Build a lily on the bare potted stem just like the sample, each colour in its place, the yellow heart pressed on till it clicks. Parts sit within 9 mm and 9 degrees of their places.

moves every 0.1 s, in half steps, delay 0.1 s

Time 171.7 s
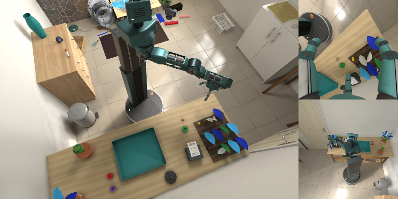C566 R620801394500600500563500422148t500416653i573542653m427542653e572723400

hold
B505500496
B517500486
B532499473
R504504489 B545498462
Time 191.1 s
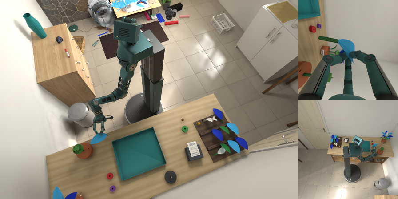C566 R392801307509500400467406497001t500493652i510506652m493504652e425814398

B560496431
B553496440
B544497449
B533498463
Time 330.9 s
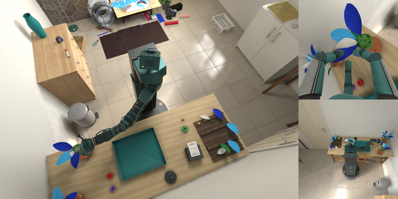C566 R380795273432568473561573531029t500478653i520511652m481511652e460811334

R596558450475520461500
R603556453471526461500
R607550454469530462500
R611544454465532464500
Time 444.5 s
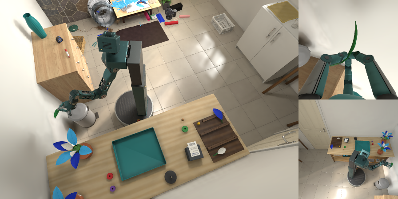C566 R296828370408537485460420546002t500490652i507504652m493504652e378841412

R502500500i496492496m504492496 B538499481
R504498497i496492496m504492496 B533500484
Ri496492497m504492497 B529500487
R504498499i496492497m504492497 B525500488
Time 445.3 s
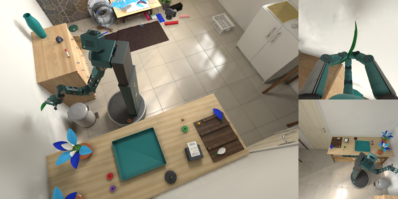C566 R269828384408537493464420549002t500490652i507504652m493504652e354841420

Ri496492496m504492496
Ri496492496m504492496
Ri496492496m504492496
Ri496492496m504492496
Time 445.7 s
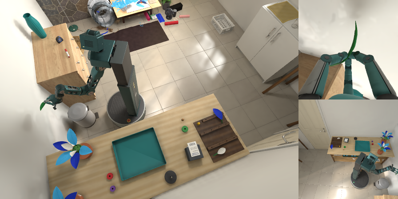C566 R268828385407537493464420549002t500490652i507504652m493504652e353841420

Ri496492496m504492496
Ri496492496m504492496
Ri496492497m504492497
Ri496492497m504492497
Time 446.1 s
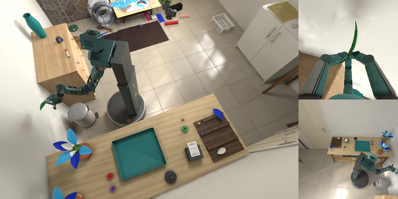C566 R268828385407537493464420549002t500490652i507504652m493504652e353841420

Ri496492497m504492497
Ri496492496m504492496
R505500495500496500500i496492496m504492496
R520502474498486501500i496492496m504492496
R537504453496472499500i496492496m504492496
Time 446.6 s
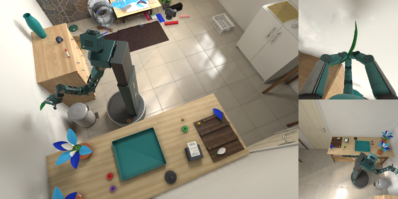C566 R270828383408537489462421548002t500490652i507504652m493504652e354842420

R556502436492462500500i496492496m504492496
R570500426492456502500i496492496m504492496
R583496421490450503500i496492496m504492496
R591492423488446503500i496492496m504492496
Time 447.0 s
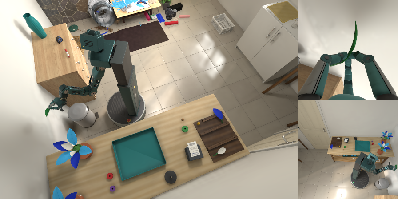C566 R284828367416535459449423538002t500490652i507504652m493504652e359845421

R599490427488446503500i496492497m504492497
R602490430490446503500i496492497m504492497
R602492430490446503500i496492497m504492497
R601496428490446503500i496492496m504492496
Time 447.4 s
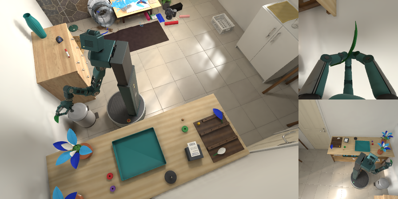C566 R307826350438529427439424522002t500490652i507504652m493504652e365847422

R598498425489446499500i496492496m504492496
R595502422491446496500i496492496m504492496
R592506418492446494500i496492496m504492496
R590510417491448490500i496492496m504492496
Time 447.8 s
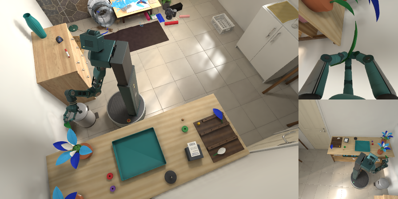C566 R329826333472524407433426501002t500490652i507504652m493504652e366847418

R586512416493450487500i496492496m504492496
R583512414494452485500i496492496m504492496
R585512412495452483500i496492496m504492496
R585512414495454481500i496492496m504492496
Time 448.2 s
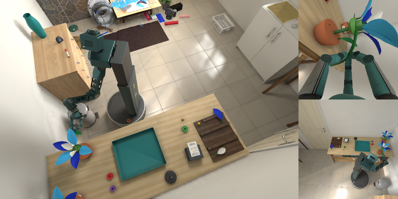C566 R348829314510520403429433479002t500490652i507504652m493504651e365842409

R580510417495456481500i496492497m504492497
R570508426497462482500i496492497m504492497
R555504440498468486500i496492497m504492497
R537502453499476490500i496492496m504492496
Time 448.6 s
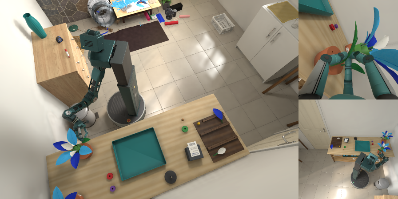C566 R365830298539514409429442460002t500490652i507504652m493504652e364833396

R522500463500482494500i496492496m504492496
R511500472501486498500i496492496m504492496
R503500481502488499500i496492496m504492496
R502498485502490499500i496492496m504492496
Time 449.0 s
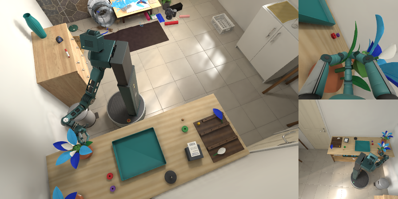C566 R368830292550513415433444452002t500490652i507504652m493504652e361824388

R503498487500492500500i496492496m504492496
R505498488500494500500i496492496m504492496
R504498491502494499500i496492496m504492496
R504500493502494499500i496492496m504492496
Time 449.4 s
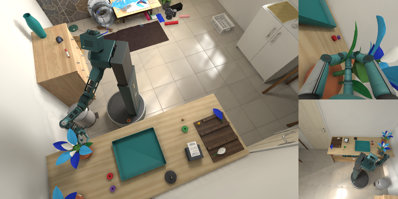C566 R369830289555513418435445448002t500490652i507504652m493504651e360818384

R503512495500494500500i496492497m504492497
R501518498i496492497m504492497
R500512500i496492497m504492497
Ri496492496m504492496
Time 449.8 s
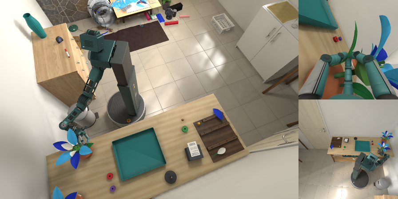C566 R370833289557513419436445446002t500490652i507504652m493504652e359816383

Ri496492496m504492496
Ri496492496m504492496
Ri496492496m504492496
Ri496492496m504492496
R499498498i496492496m504492496
Ri496492496m504492496
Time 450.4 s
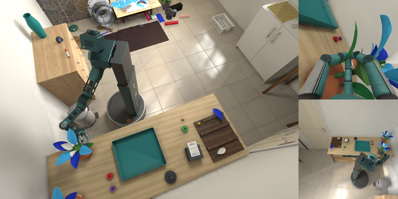C566 R369833289557513419436445446002t500490652i507504652m493504652e359816383

Ri496492496m504492496
Ri496492496m504492496
Ri496492497m504492497
Ri496492497m504492497
R501500502i496492497m504492497
R499500504500498500500i496492496m504492496
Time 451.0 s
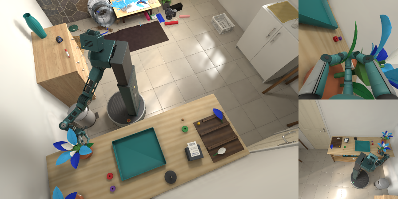C566 R370832289557513419436445446002t500490652i507504652m493504652e359816383

R499502504i496492496m504492496
R499504502i496492496m504492496
R500508500i496492496m504492496
R501510496i496492496m504492496
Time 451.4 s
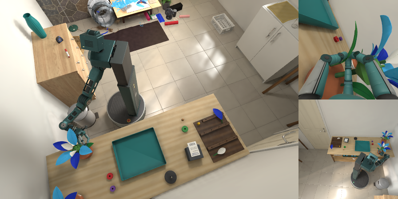C566 R369833289558513420437445446002t500490652i507504652m493504652e359815383

R501510496i496492496m504492496
R500514500i496492496m504492496
Ri495492496m504493497
R498514501i495492496m503493497
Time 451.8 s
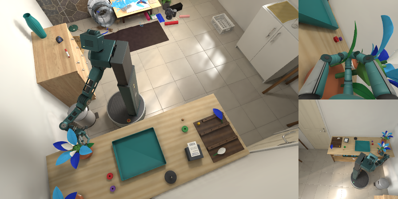C566 R370834289558512420437444446001t500490652i508504652m493504651e359814382

Ri495492496m503493497
Ri495492496m503493497
Ri495492496m503493497
R498508499i495492496m503493497
R498502499502500499500i495492496m503493497
R498498499i495492496m503493497
R498494499i495492496m504493497
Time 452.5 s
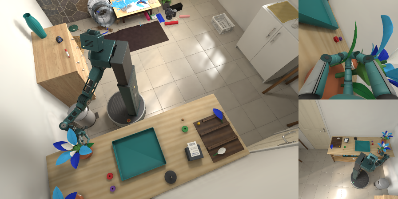C566 R369833289558512420437444446002t500490652i507504652m493504651e358814382

R500492500i496492496m504493497
R501490502i496492497m504492497
Ri496492496m504492496
Ri496492496m504492496
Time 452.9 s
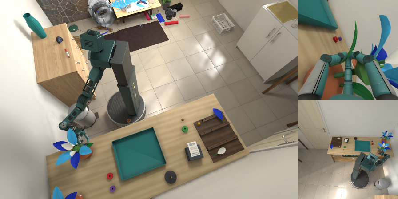C566 R369832289558512420437444446001t500490652i507504652m493504652e358815382

Ri496492496m504492496
Ri496492497m504492497
Ri496492497m504492497
R501498504503502503500i496492497m504492497
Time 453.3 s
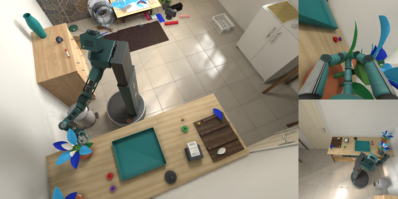C566 R369832289558512420437444446001t500490652i507504652m493504652e358815382

R500496508506502507500i496492496m504492496
R502498508504502507500i496492496m504492496
R501498504i496492496m504492496
R501502502i496492496m504492496
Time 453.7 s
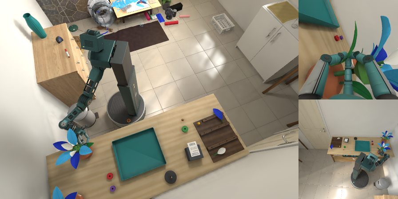C566 R369832290556517419438443445001t500490652i507504652m493504652e360818384

R500504500i496492496m504492496
R499508498i496492496m504492496
R501510496i496492496m504492496
R501508498i496492496m504492496
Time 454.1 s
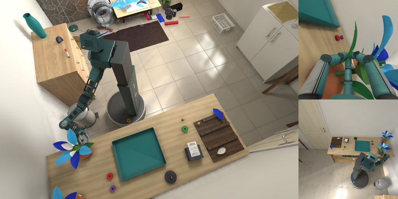C566 R369833290556517419438443445001t500490652i507504652m493504652e360817383

R500508500i496492496m504492496
R499508502i496492497m504492497
R498508501i496492497m504493497
Ri496492497m504493497
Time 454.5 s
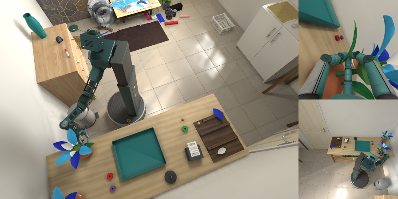C566 R370834290557516419438443446001t500490652i507504652m493504652e360817383

Ri496492496m504493497
Ri496492496m504493497
R498506501i496492496m504493497
R498504501i496492496m504493497
R498500501i496492496m504493497
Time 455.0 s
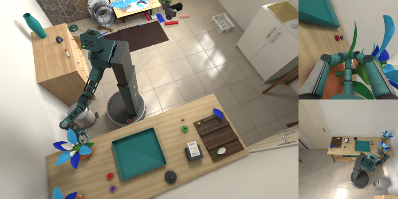C566 R369833290556516419438443446001t500490652i507504652m493504652e360817383

R498494501i496492496m504492496
R499492502502500499500i496492496m504492496
R501490502i496492496m504492496
R501492502i496492496m504492496
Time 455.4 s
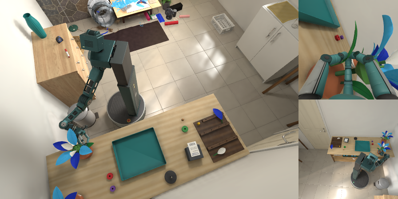C566 R369832290556517419438444445001t500490652i507504652m493504652e359817384

Ri496492496m504492496
Ri496492496m504492496
Ri496492497m504492497
Ri496492497m504492497
R500500500499502498500i496492497m504492497
R501500502i496492496m504492496
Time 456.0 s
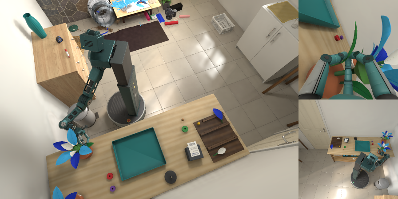C566 R369832290556517419438444445001t500490652i507504652m493504652e359817384

R501502502i496492496m504492496
R500504500i496492496m504492496
R501506498i496492496m504492496
R503508495i496492496m504492496
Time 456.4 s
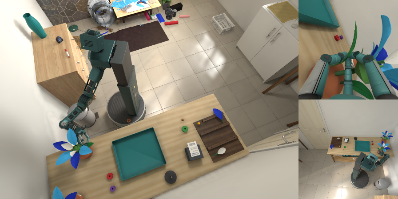C566 R369833290556517419437444446001t500490652i507504652m493504652e360818384

R501510496i496492496m504492496
R500510500i496492496m504492496
R499508502i496492496m504492496
Ri496492496m504492496
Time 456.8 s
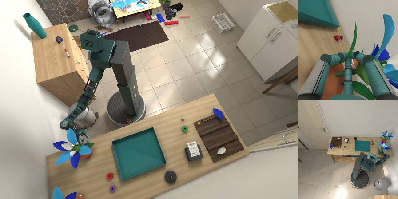C566 R370833290556516419437444446001t500490652i507504652m493504651e360818384

R498508501i496492497m504492497
Ri496492497m504492497
Ri496492497m504493497
R498506501i496492496m503493497
R498504501i496492496m504493497
R498498501i496492496m504492497
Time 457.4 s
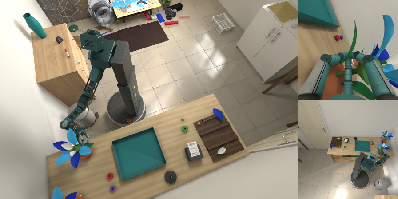C566 R370833290556516419437444446001t500490652i507504652m493504652e360818384

R499494502i496492496m504492496
R499492502502500501500i496492496m504492496
R499490502i496492496m504492496
Ri496492496m504492496
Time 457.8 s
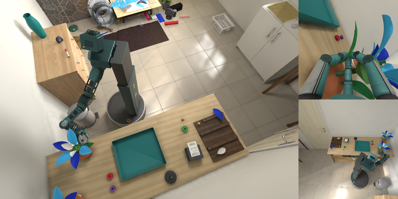C566 R369832290556518419438444445001t500490652i507504652m493504652e360818384

Ri496492496m504492496
Ri496492496m504492496
Ri496492496m504492496
Ri496492496m504492496
R500500500497500497500i496492496m504492496
R499500498495498495500i496492497m504492497
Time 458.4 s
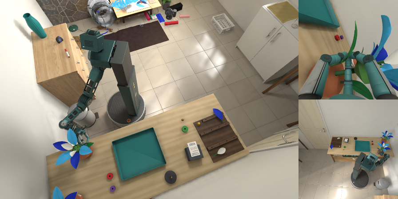C566 R369832290556517419438444445001t500490652i507504652m493504652e360818384

R499502496494498493500i496492497m504492497
R498500494495500495500i496492497m504492497
R499504498497500497500i496492496m504492496
R502504499i496492496m504492496
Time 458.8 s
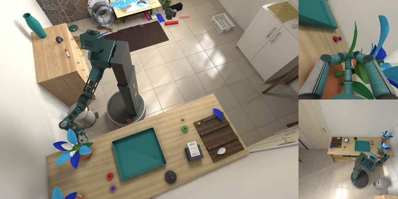C566 R369832289557512419436445447001t500490652i507504652m493504652e359817383

R502506499i496492496m504492496
R501506498i496492496m504492496
R500508500i496492496m504492496
R500510500i496492496m504492496
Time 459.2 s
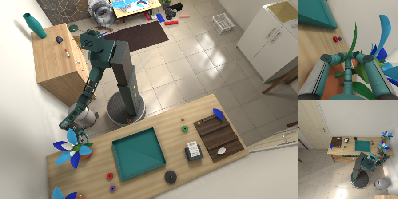C566 R369833289557511419436445447001t500490652i507504652m493504652e359816383

Ri496492496m504492496
R500502500i496492496m504492496
Ri496492496m504492496
Ri496492496m504492496
Ri497492497m504492497
R501502502i497492497m504492497
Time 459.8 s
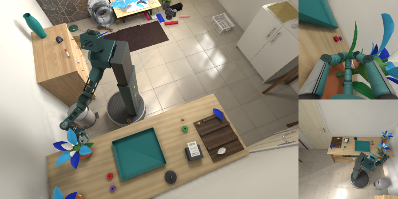C566 R369835289557511419436445447001t500490652i507504652m493504652e359816383

R501508502i496492497m504492497
R500514500i496492496m504492496
R498516501i496492497m504492496
R500514500i496492496m504492496
